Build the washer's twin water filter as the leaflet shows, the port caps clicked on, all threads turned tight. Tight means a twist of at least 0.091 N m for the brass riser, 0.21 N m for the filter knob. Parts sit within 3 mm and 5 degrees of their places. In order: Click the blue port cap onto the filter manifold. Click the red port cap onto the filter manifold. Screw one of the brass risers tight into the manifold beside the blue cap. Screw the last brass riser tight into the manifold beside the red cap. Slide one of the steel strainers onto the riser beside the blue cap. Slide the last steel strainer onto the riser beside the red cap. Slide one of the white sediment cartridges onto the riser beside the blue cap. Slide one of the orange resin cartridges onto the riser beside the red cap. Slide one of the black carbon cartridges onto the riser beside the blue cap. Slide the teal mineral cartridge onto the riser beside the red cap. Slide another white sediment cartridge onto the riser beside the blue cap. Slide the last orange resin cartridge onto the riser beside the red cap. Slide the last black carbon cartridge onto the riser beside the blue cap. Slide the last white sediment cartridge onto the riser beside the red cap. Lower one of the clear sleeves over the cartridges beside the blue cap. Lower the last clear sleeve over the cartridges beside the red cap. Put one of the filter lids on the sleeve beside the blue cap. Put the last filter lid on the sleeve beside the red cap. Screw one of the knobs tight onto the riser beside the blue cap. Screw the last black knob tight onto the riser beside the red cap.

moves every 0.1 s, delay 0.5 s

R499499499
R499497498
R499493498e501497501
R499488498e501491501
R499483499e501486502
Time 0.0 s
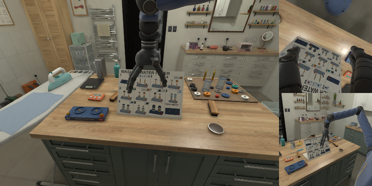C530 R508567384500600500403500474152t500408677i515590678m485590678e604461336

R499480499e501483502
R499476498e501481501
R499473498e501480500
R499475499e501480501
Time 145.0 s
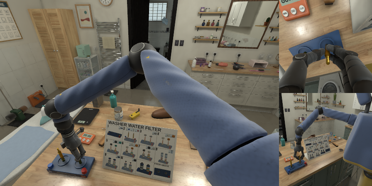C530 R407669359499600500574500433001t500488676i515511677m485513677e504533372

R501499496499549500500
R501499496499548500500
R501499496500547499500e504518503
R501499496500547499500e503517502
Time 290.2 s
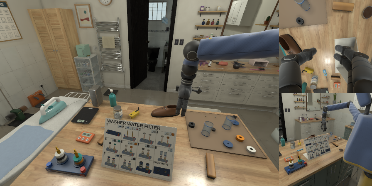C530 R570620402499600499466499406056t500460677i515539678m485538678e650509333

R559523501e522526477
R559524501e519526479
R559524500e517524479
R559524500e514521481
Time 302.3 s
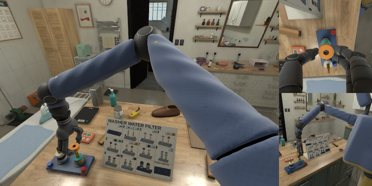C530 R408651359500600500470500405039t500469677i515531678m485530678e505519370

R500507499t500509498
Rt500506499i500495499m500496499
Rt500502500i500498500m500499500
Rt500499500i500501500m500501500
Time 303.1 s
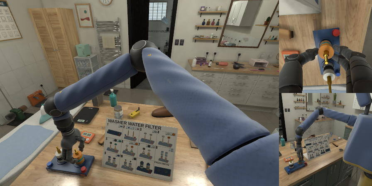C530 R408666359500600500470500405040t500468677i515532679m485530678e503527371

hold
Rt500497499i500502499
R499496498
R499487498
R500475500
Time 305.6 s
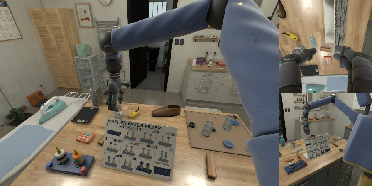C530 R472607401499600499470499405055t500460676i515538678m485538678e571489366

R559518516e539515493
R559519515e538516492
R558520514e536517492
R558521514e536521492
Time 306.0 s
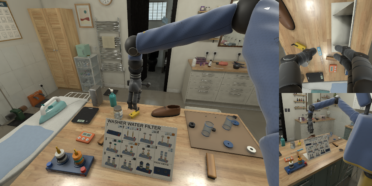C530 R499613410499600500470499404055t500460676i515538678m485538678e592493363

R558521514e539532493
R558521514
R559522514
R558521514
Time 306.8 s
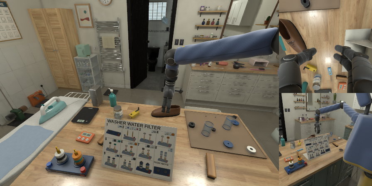C530 R551632425499600499470499404055t500460676i515538678m485538678e626510354

R553531513e512520496
R550535511e509521498
R542540509
R533544507501501499500
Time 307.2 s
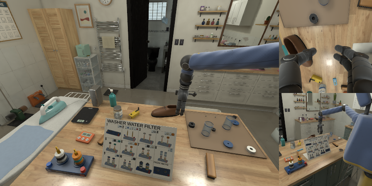C530 R580645433499600499470499404055t500460676i515538678m485538678e637521349

R519538504e500530506
R507528501e503533503
R501515499e503525501
R499504499e501514501
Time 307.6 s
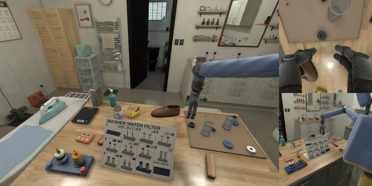C530 R598660438499600499471499404055t500460676i515538678m485538678e642529348

hold
hold
R499499498
hold
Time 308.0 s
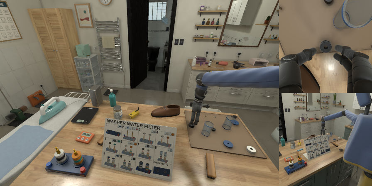C531 R604673439500600499470499405055t500460676i515538678m485538678e644540348

hold
hold
hold
hold
hold
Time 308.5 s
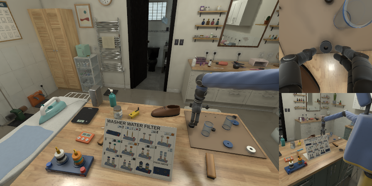C530 R604674439500600500470500405055t500460676i515538678m485538678e644542348

R498497499
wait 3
R500506499
R500513499
R500516499e498519503
R499515499e499524502
R500513498
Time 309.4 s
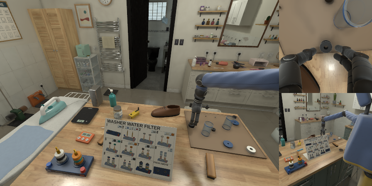C530 R604673439500600500470500405055t500460676i515538678m485538678e644542348

R499507499
R498503498
hold
hold
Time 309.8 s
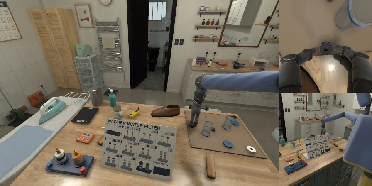C530 R604678440500600499470499405055t500460676i515538678m485538678e644547349

R500498499t500504500i500496500m500496500
Rt500505500i500495500m500495500
Rm500495500
Rt500505500i500495500m500495500
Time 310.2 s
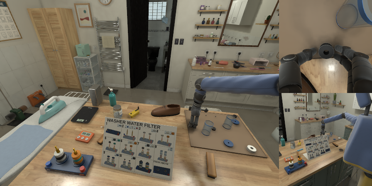C530 R604681439500600500470500405055t500460676i515538678m485538678e644548349

Rt500505500i500495500m500495500
Rm500495500
Rt500499500i500501500m500495500
Rt500502499i500499499m500498499
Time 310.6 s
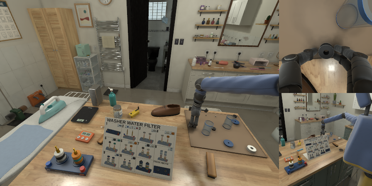C530 R604681439500600500470500405047t500464676i515534678m485534678e644548349

Rt500507499i500496499m500496499
Rt500511497i500493498m500494498
hold
Rt500510498i500492499m500493498
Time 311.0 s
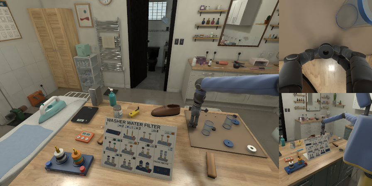C530 R604681439500600500470500405041t500466677i515531678m485530679e644548349

Rt500509498
hold
Ri500492498
R499496499
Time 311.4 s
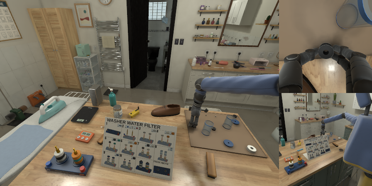C530 R604681439500600500470500405039t500469676i515531677m485529678e644548349

R498488499
R494478499
R479469500
R462465502
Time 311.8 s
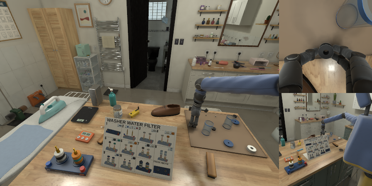C530 R604681439500600500470500405039t500469676i515531678m485529678e644548349

R447468504
R439476505e470490523
R436481505e464490526
R435483505
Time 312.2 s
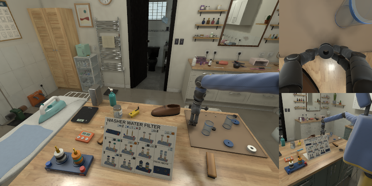C530 R600673440500600500470500405039t500469676i515531678m485529678e644544349

R436484504
R436483504
R435482504e458496523
R435483504e455494522
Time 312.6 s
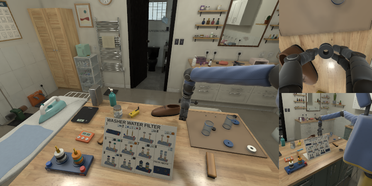C530 R575663442500600500470500405039t500469676i515531678m485529678e632539357

R435483504e451495522
R435484504e449488519
R435483503e446483517
R435483502e446489515
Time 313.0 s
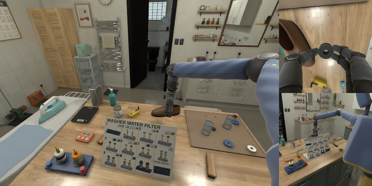C531 R547656444500600500470500405039t500469676i515531678m485529678e615537367

R435484500e448496513
R435485497e448499511
R435485495e443489508
R435486492e443487505
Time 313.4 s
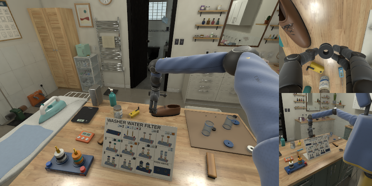C531 R519650446500600500470500405039t500469676i515531678m485529678e594531375

R435485489e447493503
R436488485e450500502
R437489482e451501500
R438490478e450499498
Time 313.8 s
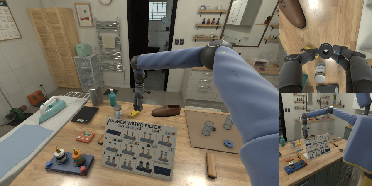C531 R490644445501600499470500405039t500469676i515531678m485529678e570526379

R439491474500500501500e451490494
R440491470e451491493
R443493465e456500494
R445495461e460504494
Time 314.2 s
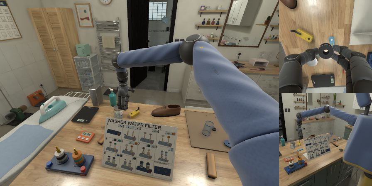C531 R462639440500600500470500405039t500469676i515531678m485529678e548523379

R449497458e464505494
R452499454e466506494
R455500450e468505493
R456500448e466497489
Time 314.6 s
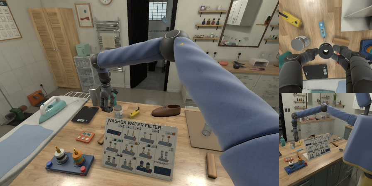C530 R437636427500600500470500405039t500469676i515531678m485529678e529519376

R458501447e463492486
R459501446e464498487
R459502446e465505488
R459502448e464508487
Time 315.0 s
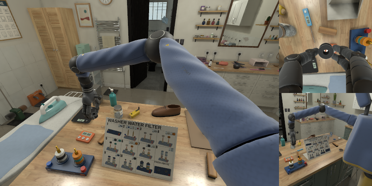C531 R415636407500600500469500405039t500469676i515531678m485529678e515519373

R460503450e462508485
R464505453
R473510464
R484514478
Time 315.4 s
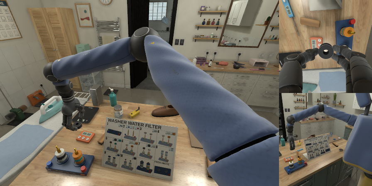C530 R398637384500600501469501405039t500469676i515531678m485529678e500517367

R493510491
R499503497
hold
R501499499500501500500
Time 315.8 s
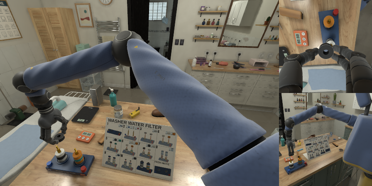C530 R383640365500600501470501405039t500469676i515531678m485529678e486520361

hold
hold
hold
hold
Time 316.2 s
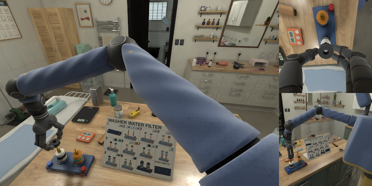C530 R381643363500600500470500405039t500469676i515531678m485529678e484522360

hold
R502499499
hold
R501499499
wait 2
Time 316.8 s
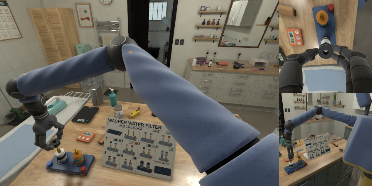C530 R381643363500600500469500405039t500469676i515531678m485529678e484522360

R499508499
R499517498
R499522498
R500522499
R500521499
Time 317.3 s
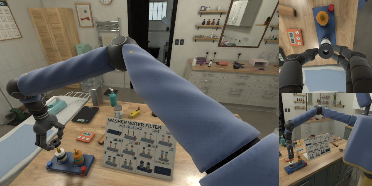C530 R381643363500600500469500405039t500469676i515531678m485529678e485523360

R500518499
R500513499
R501509498
R501505498e498502499
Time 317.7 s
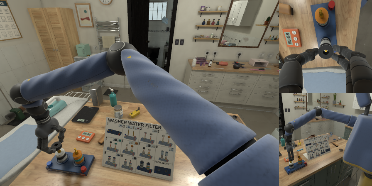C530 R381652363500600500469500405039t500469676i515531678m485529678e483529361

Rt500507498i500493498m500495499e498501499
R500499499t500502500i500498500m500498500
R500499499t500499500i500501500m500501500
Rt500498500i500502500m500502500
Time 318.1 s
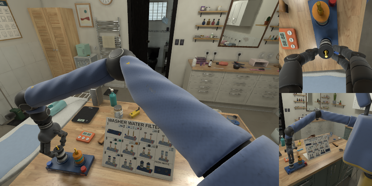C530 R381659363500600500469500405039t500469676i515531678m485529678e482534361

Rt500497500i500504500m500504500
Rt500496500i500505500m500504500
R500498499t500494500i500506500m500507500
Ri500504500
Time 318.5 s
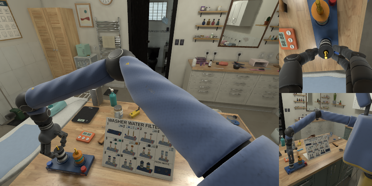C530 R381660363500600500469500405040t500467677i515531678m485530678e482533361

hold
hold
hold
hold
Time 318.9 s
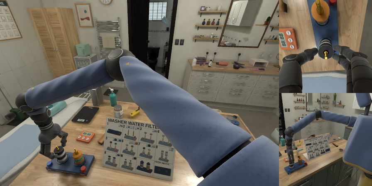C530 R381660363500600500469500405050t500463677i515536678m485535678e482533361

R500486499
R503472499
R512458502500501500500
R524450506499502500500e526468507
R536449510499503500500
R546452513500504500500
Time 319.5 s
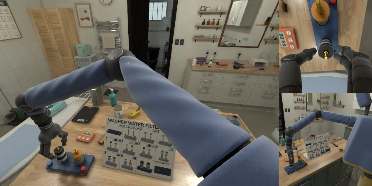C530 R381659363500600500469500405055t500460677i515538678m485538678e482532361

R552457515500505499500
R554461516499505499500
R555464516499505499500e555478510
R557466517499505499500e556477506
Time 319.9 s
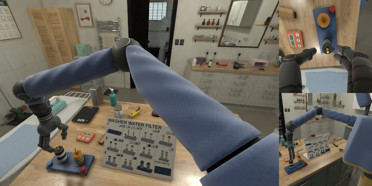C530 R388640365499600500467500406055t500460677i515538678m485538678e495518364

R558468516499506499500e556481504
R558468516499506499500e556483502
R558469516500506499500
R558471516500506499500
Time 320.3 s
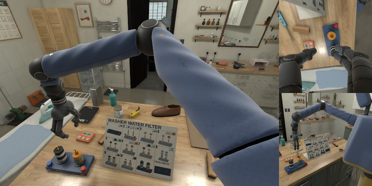C530 R410622372499600500460500408055t500460677i515538678m485538678e519506370

R560474515499505499500
R561478514499505498500e555486491
R562483513500506498500e552476483
R561486511500506499500e551479482
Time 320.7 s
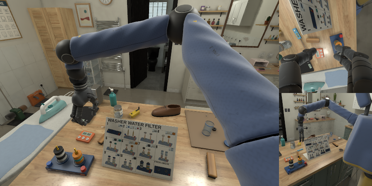C530 R435608380499600500452500412055t500460677i515538678m485538678e545498371

R562489510500506499500e551479479
R563494510499506499500e550486480
R564498509500506499500e553499483
R565501508500506499500e555510485
